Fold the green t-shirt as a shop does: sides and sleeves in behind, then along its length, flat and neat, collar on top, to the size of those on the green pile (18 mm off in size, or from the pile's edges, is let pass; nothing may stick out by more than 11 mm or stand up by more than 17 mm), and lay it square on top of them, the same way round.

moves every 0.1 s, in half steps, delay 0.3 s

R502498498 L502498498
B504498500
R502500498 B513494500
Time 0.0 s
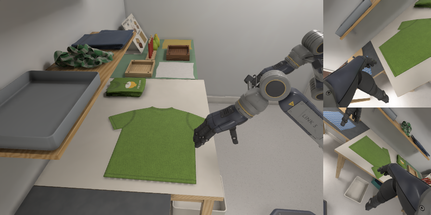C535 R606617430500600500400500510096t515488623i521606624m504606625r487607622l472604602e678624452 L543621371500600500600500490096t515512623i521394624m504394625r487393622l472396602e622615333

B525489500
B536484500
B544480500
B549478500
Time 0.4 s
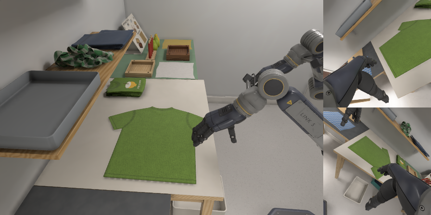C535 R604617431500600500400500510096t515488623i521606624m504606625r487607622l472604602e676624453 L541620373500600500600500490096t515512623i521394624m504394625r487393622l472396602e620615334

B549478500
B546480501
B539483501
B529487500
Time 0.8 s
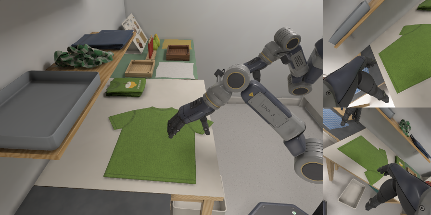C535 R581618444501600500400501510096t515488623i521606624m504606625r487607622l472604602e653624466 L518621386500600500600500490096t515512623i521394624m504394625r487393622l472396602e597615347

B517492500
hold
hold
hold
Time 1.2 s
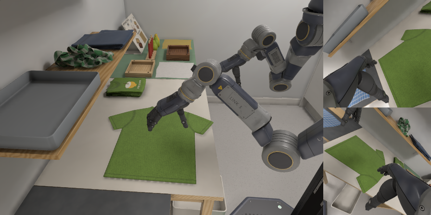C535 R569618451501600500400501510096t515488623i521606624m504606625r487607622l472604602e642624472 L506621393501600500600499490096t515512623i521394624m504394625r487393622l472396602e586616353

hold
hold
hold
hold
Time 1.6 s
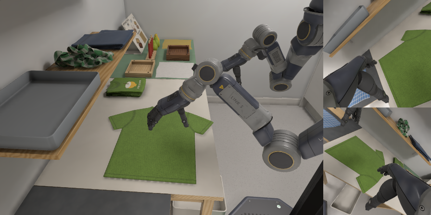C535 R570617450500600500400500510096t515488623i521606624m504606625r487607622l472604602e641624473 L507620392500600500600500490096t515512623i521394624m504394625r487393622l472396602e585616354

hold
hold
hold
R498506500500502500500t500501500i500499500m500499500r500499500l500499500 L504504496t500499500i500501500m500501500r500501500l500501500
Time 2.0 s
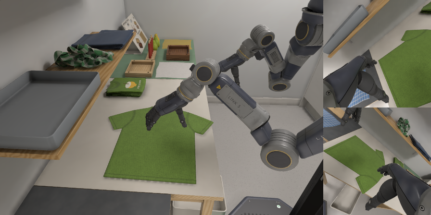C535 R569618451501600500400501510096t515488623i521606624m504606625r487607622l472604602e641624473 L506621393500600500600500490096t515512623i521394624m504394625r487393622l472396602e584615354

R494512502500504500500t500503501i500497501m500496500r500497500l500498501 L508510494t500497501i500503501m500503500r500504500l500502501
R494518502500506500500t500510503i500494502m500495500r500497500 L514516490t500490503i500506502m500505500
R492524504500510500500t500505501i500495501r500497500l500499501 L518522488t500495501i500505501r500503500l500501501
R490532506502512500500t500504501i500498501m500501500r500496500l500497502 L522528484t500496501i500503501m500500501r500503500l500503502
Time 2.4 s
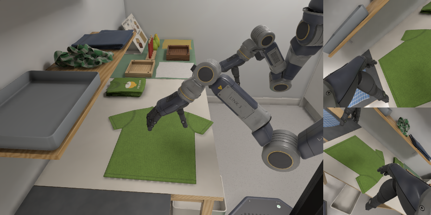C535 R568618451501600500401501511096t515489623i521605625m504606625r487606622l472603603e641624472 L507622392500600500600500490096t515511623i521395625m504394625r487394622l472397603e585616354

R488536506502512502500t500509502i500496501m500499501r500494500l500495503 L524530484t500491502i500504501m500501501r500505500l500505503
R488538506500514502500t500502500i500502499m500495500l500497501 L522532484t500498500i500498499m500504500r500505500l500503501
R488538506500514500500t500500499i500498499m500491500r500495500l500496502e520504480 L522534486t500500499i500503499m500508499r500505500l501504502
R488538506500512500500i500497498m500496499r500495500l500498501e520494508 L522534486i500500498m500503499r500505500l500502501
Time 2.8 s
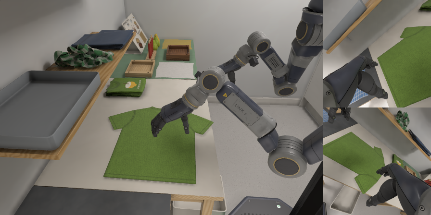C535 R566626453500600500402500519088t515497626i521597627m504603626r488600622l472600605e646627464 L511628389500600500600500490088t515503626i521402627m504398626r488400622l472400605e591621351

R488538506500512502500t500503499m500495500r500495500l501496502e520486528 L522534486t500497499i500505499m500505500r500505500l500504502
R490538506500514502500t500503500i500498498m500495500r500495500e516484534 L520534486t500497499m500505500r500505500
R492538504500514500500t500507500i500495499m500495500r500495500l500496502e510484534 L520536488t500493500i500506500m500505500r500505500l500504502
R492538504500514500500t500503500i500496500m500495500r500495500l500496502e506482534 L518534488t500496500i500506500m500505500r500505500l501504502
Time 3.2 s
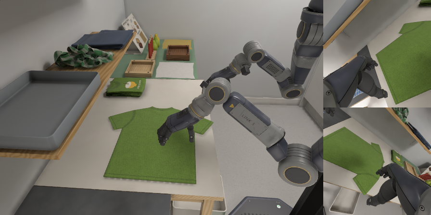C535 R563633454501600500404501528081t515498625i521592627m504595625r488594622l472597606e649627462 L515635387500600500600500490083t515502625i521404625m504404625r488406622l472403606e596624348

R490538504500514500500t500506500i500496500m500495500r500495500l500496501e502484532 L518534488t500495500i500506500m500505500r500505500l501504501
R492538504500512500500t500503500i500496500m500495500r500495500l500496501e498486528 L518536488t500496500i500506500m500505500r500505500l500505501
R492538502502512502500t500506500i500496500m500495500r500495500l500496500e496486526 L518536488t500492500i500506500m500505500r500505500l500503500
R494538502500514502500t500508500i500496500m500495500r500495500l499499499e494486526 L518536488t500496500i500505500m500505500r500505500l499501499
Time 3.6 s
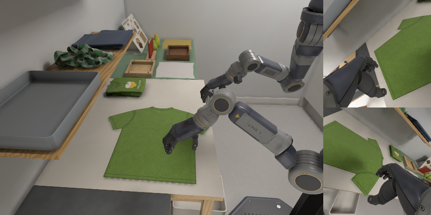C535 R561642456500600500407500538069t515504625i521588626m504589625r488588622l472591609e652624470 L519642385500600500600500490070t515496625i521412625m504410625r488412621l472409609e602627345

R494536504500514500500t500506500i500496500m500495500r500495500l499497499e490488524 L516536488t500496500i500505500m500505500r500505500l499503499
R494538504500512500500i500495500m500495500r500495500l499496498e488488522 L514538490t500496500i500505500m500505500r500505500l499504498
R494538502500512500500t500503500i500495500m500495500r500495500e486488520 L514538490i500505500m500505500r500505500
R496538502500512500500t500504500i500495500m500495500r500495500l500500499e486490520 L514538490t500496500i500505500m500505500r500505500l500500499
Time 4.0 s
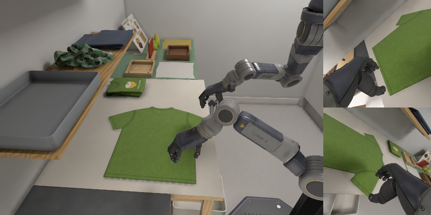C535 R559651457500600500412500547056t515512625i521583626m504582625r488581622l473583611e651620476 L522651382500600500600500490057t515489625i521419625m504417625r488418622l473417611e609630342

R496538502500510500500i500495500m500495500r500495500l500495500e484492518 L514538490t500496500i500505500m500505500r500505500l500505500
R498538500500510500500t500504500i500495500m500495500r500496500e490500506 L514538492t500496500i500504500m500505500r500504500
R498536500500510502500t500505500i500494500m500495500r500495500l500495500 L512536492t500496500i500505500m500505500r500505500l500505500
R498534500500510502500t500505500i500495500m500496500r500497500l500497500 L510534492t500495500m500505500l500503500
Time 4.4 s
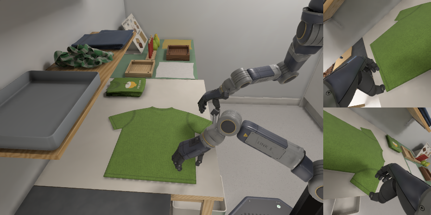C535 R557659458500600500416500555046t515516625i521577626m504576625r488575622l472579609e648618481 L525659381500600500600500490046t515485625i521425625m504423625r488425622l473421609e614631339

R498530500502508500500t500505500i500496500m500496500r500497500l500497500 L508530494t500495500i500503500m500505500r500503500l500503500
R498522500500506500500t500503499m500499499 L508524494t500495500
R500514500500504500500t500511497i500494498m500497499 L506516496i500502500m500501500
R502506500t500504499i500498499m500499500 Lt500490498i500506499m500503499
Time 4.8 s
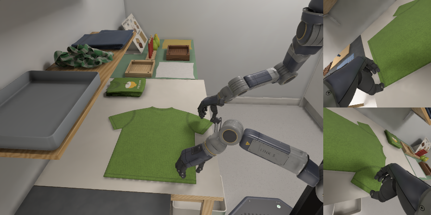C535 R556668458500600500421500561033t515522625i521569626m504570625r488570622l472572609e647619479 L527668379500600500600500490033t515479625i521431625m504430625r488430622l472428609e619632337

Rt500508499i500496499m500498500 Lt500498500i501500500m499500500
Rt501510497i500495499m500497499 Li500498500m500499500
Rt500496501i500503501m500501500
Rm500502501
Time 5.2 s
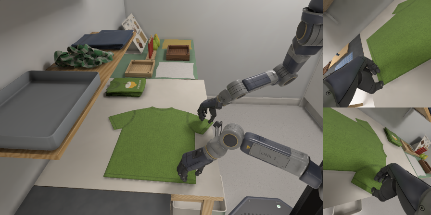C535 R556670458500600500422500563023t515528623i521565624m504568625r488569622l472571609e647620479 L528670379500600500600500490023t515472624i521435625m504433625r488431622l472429609e620632336

hold
R502498498
L502498498
R504498498
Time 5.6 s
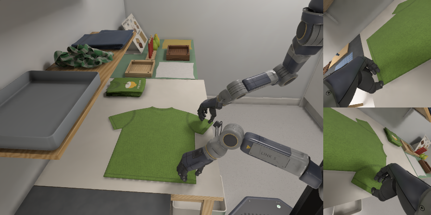C535 R556670458500600500422500562026t515527624i521567625m504568625r488569622l472571609e647620479 L528670379500600500600500490028t515474625i521432625m504431625r488431622l472429609e620632336

hold
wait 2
R500504500 L502506498
R498512500 L500514498
R498516500 L500516498
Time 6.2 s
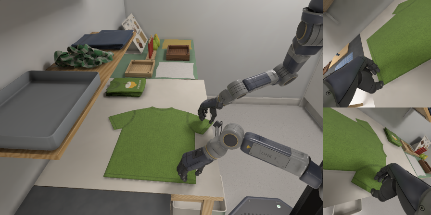C535 R556670458500600500422500562028t515525624i521568625m504568625r488569622l472571609e647620479 L528670379500600500600500490028t515474625i521432625m504431625r488431622l472429609e620632336

R500514500 L500514498
R500514500 L500516498
R500514500 L500514498
R500508500 L502508498
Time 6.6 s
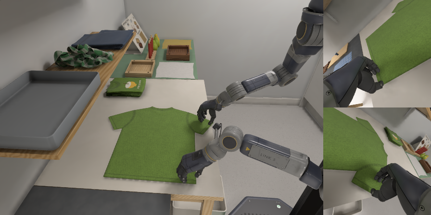C535 R555673458500600500422500562028t515525624i521568625m504568625r488569622l472571609e647620478 L528673379500600500600500490028t515474625i521432625m504431625r488431622l472429609e621632336

hold
L502500500
hold
hold
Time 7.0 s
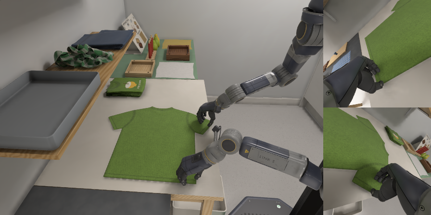C535 R555675459500600500422500562028t515525624i521568625m504568625r488569622l472571609e647620478 L527675379500600500600500491028t515474625i521432625m504431625r488431622l472429609e621632336

R502500498 L500500498
R502502498 L500502498
R502504498 L502502498
L502502500
R502500500 L502502500
R502500500 L502502498
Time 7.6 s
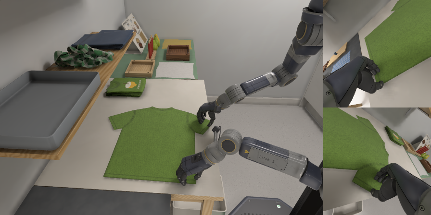C535 R555676459500600500422500562028t515525624i521568625m504568625r488569622l472571609e647620478 L527676379500600500600500490028t515474625i521432625m504431625r488431622l472429609e621632336

R502502500 L502504498
R502502498
R500502498 L502504498m499500501
R500502498
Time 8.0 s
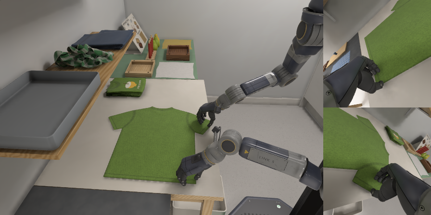C535 R555676459500600500422500562028t515525624i521568625m504568625r488569622l472571609e647620478 L527676379500600500600500490028t515474625i521432625m504431625r488431622l472429609e621632336

hold
Li501499501
hold
Ri501500500
R502502500
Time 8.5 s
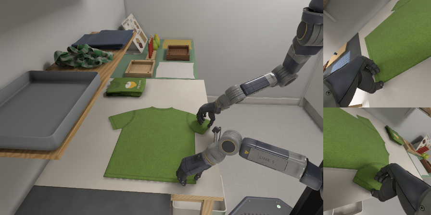C535 R555676459500600500422500562028t515525624i521568625m504568625r488569622l472571609e647620478 L527676379500600500600500490027t515474625i521432626m504432625r488431622l472429609e621632336

Rt500500501 L504506498
R502504498m499500500 Lm501499501
Ri500501500 Lm501499500
hold
Rt500499500 Lm500499500
R502504500t500502500r500497500l500497500 L502508500t500499500i500501500r500503500l500503500
Rt501506499i499498500m501499500r500494500l500494500 Lt500495499i499503499m500501500r500507500l500507500
Rt501511497i499496499m501497499 L504506498500502498500t500490498i499505499m500502500
R500502500t501513497i500494499m501496499 Lt501489498i500506499m500502500
Rt501511497i500494499 L504506498t501490497i500506499m500503499
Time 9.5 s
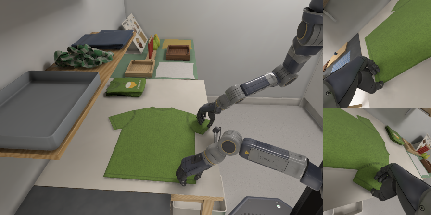C535 R555676458500600500422500562027t515526625i521569625m503568625r488567622l472569609e647620478 L527676379499600500600501490026t515474625i521433625m504432625r488433622l472431609e621632336

R502502500t501514495i500492498m500496499l500499500 Lt501486495i500508498m500505499r500502500l500502500
Rt501511496i500493498m500496499r500498500l500498500 L504506498t500491497
R502502498t500505499i500496499l500497500 L504506498t500497499i500503499m500502500r500502500l500502500
R502502498t500499501i500498500m500499500r500497500 L504506498t500502501i500501500r500502500l500502500
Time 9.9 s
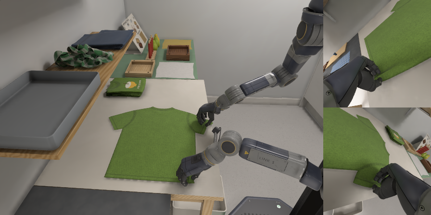C535 R555677459500600500422500562010t516539622i521563624m504565624r488563622l472565609e646620478 L527677379499600500599501490011t516463622i521438624m505435624r488438621l472436609e621632336

Rt500496502i500499500m500500501l500498500 L504508498t499504502i500500501m500499501l500502500
R502504498t499494502i500500501r500498500l500498500 Lt499506502i500499501
Rt499494502i500501501 Lt499506502i500498501r500501500l500501500
Lr500501500l500501500
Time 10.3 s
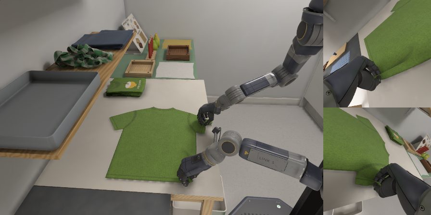C535 R555677459500600500422500563002t516544620i521561624m504562624r488560622l472562609e647620478 L527677379499600500599501490003t516458621i521442624m505439623r488441622l472438609e621632336

Rt500497501r500499500 L504508498t500503501r499500500l501500500
Rt500499501 Lt500503501i500498501m499501501r500498500l500498500
R502504498t501506499i500497499m500498500 Lt501496500i500500501m500499501r500501500l501500500
Rt501512496i500494498m500496499l500499500 Lt501487496i500504499m500501500r500501500l500501500
Rt501512495i500493498r500499500 Lt502481493i500508497m500503499r500502500l500502500
Rt501512495i499493498m500496499l500498500 L504506498t502482493i500509497m500505499r500502500l500502500
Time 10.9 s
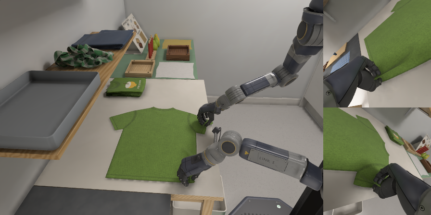C535 R555677459499600501422499563007t515539622i521560625m504561624r488558622l472561609e647620478 L527677379499600500599501490010t515465623i521442624m504439624r487441622l473439609e621632336

Rt503518491i499489496m500495498 Lt503480490i499512495m500505498
Rt504523488i499485495m500493498r500499500 Lt503475487i499515494m500506498
Rt504527485i499483493m500492497 L504508498t504471484i499518493m500507497r500501500l500501500
Rt505527484i499482493r500499500l501499500 Lt504471483
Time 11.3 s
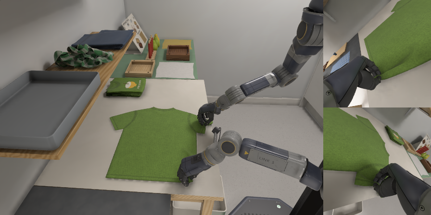C535 R555677459500600501422499563000t515544621i521559624m504559624r488557622l472559609e647620478 L527677379499600500599501490001t516457622i521443624m504441624r488443622l473441609e621632336

Rt505528483i499481492m500492496r500498500l501498500 Lt505470483i500519492m501508497r500502500l500502500
Rm501491496 Lt505469482i500520491m501508497l500502500
Rt505528484i501480492l500499500
Lm500508497r500501500l500501500
R502506500 Li496520492
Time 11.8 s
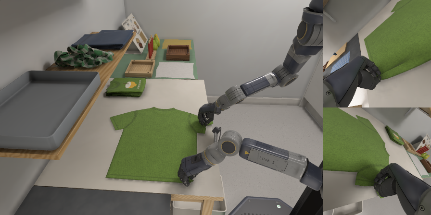C535 R555677459500600500422499562000t514545621i518559624m504557624r488555622l473557609e647620478 L527677379499600500599501490000t517457622i522443625m504443624r488445622l473443609e621632336

Rt505528484m500490496r500499500l500499500 Ll500501500
Li497520491r500501500
Lt504468482i498521491m501508497l500501500
Rr500499500l500499500
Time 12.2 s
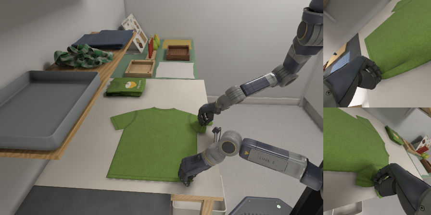C535 R555677459499600501422499563000t515546621i524556624m505558624r488555622l473556609e647620478 L527677379499600501599501490000t517457622i522443625m504444624r488446622l472444609e621632336

Ri495482492
Lt504467481i499522490m500508496r500501500l500501500
Rt506527484 Lt504467481m500509496
Ri502480491
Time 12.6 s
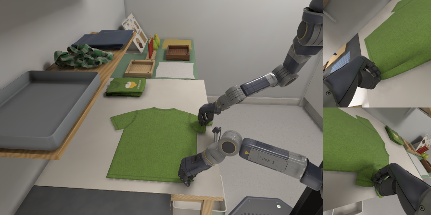C535 R555677459499600501422499563000t514548621i522557624m504558624r488553622l472555609e647620478 L527676379499600501599501490000t516457622i521443625m505444624r488447622l472445609e621632336

Rm501488495 Lr500501500
hold
R502504500 L506508500
R504500500498498498500 L508504500
R508494500498496498500 L512498498
R512486500500494500500e502482524 L514490498
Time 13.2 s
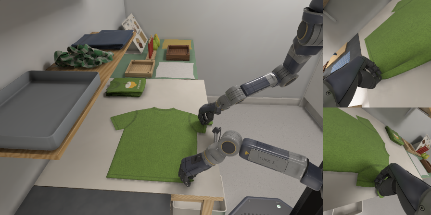C535 R555677458500600501422499562000t511548620i517558625m503559625r488553622l472555609e647620478 L527676379499600500599501490000t517457623i522443625m505445624r488449622l472446609e621632336

R516482498500494500500e500476532 L516486498500498498500
R518484496500494500500e500474532 L518486496i497523490
R520488494500494500500e502476530 L520490496
R522492496500494500500e502476528 L522494496t503467481l500501500
